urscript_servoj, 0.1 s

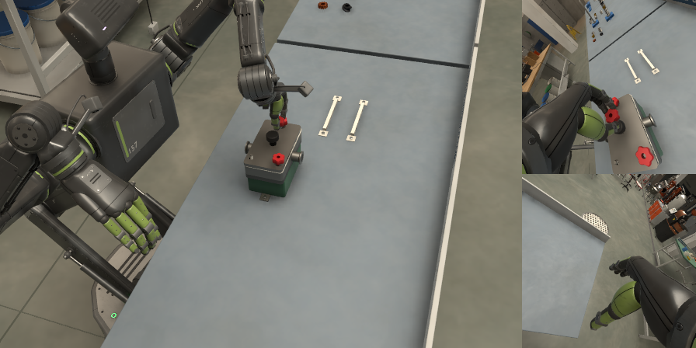R joints 138 69 -83 102 -83 106 -146, 378 -357 355, 0 0 -100, 100 0 0, 96, tips 15 -12 123, 21 106 124, 4 106 125, -13 107 122, -28 104 102. L joints 141 14 -129 100 129 -105 166, 389 162 187, 0 2 -100, 29 -96 -2, 22, tips 16 -28 124, 25 -65 126, 5 -65 125, -10 -43 56, -22 -42 51. Torso joints 283. Base. Camera 915 -759 1092, -38 59 -72, 88 48 -7
servoj([2.4062, 1.2094, -1.4565, 1.7739, -1.4420, 1.8436, -2.5552]) # right
rq_move(0) # right
set_thumb([0.015, -0.012, 0.123]) # right
set_index([0.021, 0.106, 0.124]) # right
set_middle([0.004, 0.106, 0.125]) # right
set_ring([-0.013, 0.107, 0.122]) # right
set_little([-0.028, 0.104, 0.102]) # right
servoj([2.4678, 0.2510, -2.2532, 1.7497, 2.2519, -1.8268, 2.8899]) # left
rq_move(197) # left
set_thumb([0.016, -0.028, 0.124]) # left
set_index([0.025, -0.065, 0.126]) # left
set_middle([0.005, -0.065, 0.125]) # left
set_ring([-0.010, -0.043, 0.056]) # left
set_little([-0.022, -0.042, 0.051]) # left
set_torso([0.283])
set_base([0.000, 0.000, 0.0000])

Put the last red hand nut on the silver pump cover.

servoj([2.4065, 1.2086, -1.4563, 1.7749, -1.4415, 1.8435, -2.5535]) # right
servoj([2.4952, 0.1174, -2.2578, 1.7166, 2.4272, -1.7850, 3.0052]) # left
rq_move(237) # left
set_thumb([0.022, -0.061, 0.111]) # left
set_index([0.021, -0.045, 0.119]) # left
set_middle([0.005, -0.051, 0.118]) # left
set_little([-0.021, -0.041, 0.051]) # left
